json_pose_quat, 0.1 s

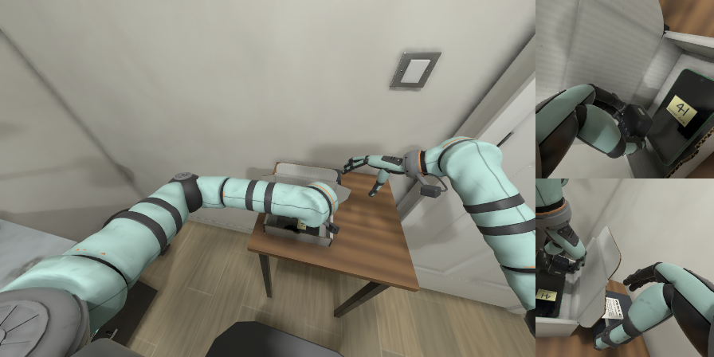R 549 -107 983, -1 34 -94, 50 82 29, 78, tips 12 -6 105, 18 85 105, 4 85 105. L 482 59 886, -1 36 -93, -100 -2 0, 30, tips 14 -16 104, 19 -59 105, 4 -59 105. Base. Camera 155 23 1352, 67 23 -71, 28 -96 -4
{"right": {"position": [0.549, -0.107, 0.983], "rotation": [0.051, -0.253, -0.952, -0.164], "gripper": 0.078, "thumb": [0.012, -0.006, 0.105], "index": [0.018, 0.085, 0.105], "middle": [0.004, 0.085, 0.105]}, "left": {"position": [0.482, 0.059, 0.886], "rotation": [0.127, -0.701, 0.690, 0.130], "gripper": 0.030, "thumb": [0.014, -0.016, 0.104], "index": [0.019, -0.059, 0.105], "middle": [0.004, -0.059, 0.105]}, "base": [0.000, 0.000, 0.000]}

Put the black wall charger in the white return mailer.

{"right": {"position": [0.554, -0.102, 0.983], "rotation": [0.046, -0.246, -0.954, -0.166], "gripper": 0.077, "thumb": [0.012, -0.005, 0.105], "index": [0.018, 0.084, 0.105]}, "left": {"position": [0.482, 0.056, 0.880], "rotation": [0.122, -0.706, 0.686, 0.125], "gripper": 0.015, "thumb": [0.017, -0.049, 0.092], "index": [0.017, -0.038, 0.098], "middle": [0.004, -0.048, 0.101]}}
